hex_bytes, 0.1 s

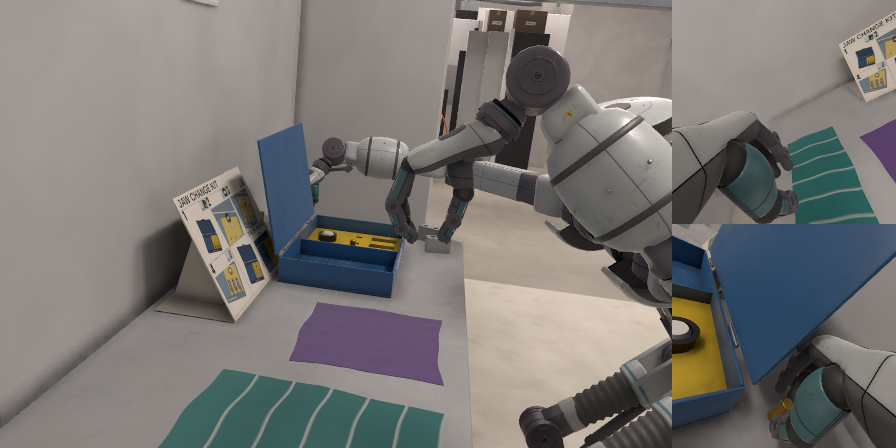R -77 548 1990, -7 100 -5, -82 -8 -57, 31, tips 22 32 153, 34 84 155, 9 84 155. L 155 241 860, 0 100 0, 100 0 0, 29, tips 22 -33 154, 34 -82 155, 9 -82 155. Base. Camera 598, 2 27 96, 100 -8 0

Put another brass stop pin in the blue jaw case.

800800800800800800C867FF81F8008007DA8008007DA800800800800800800800C2F800800800800800800800800800800800800
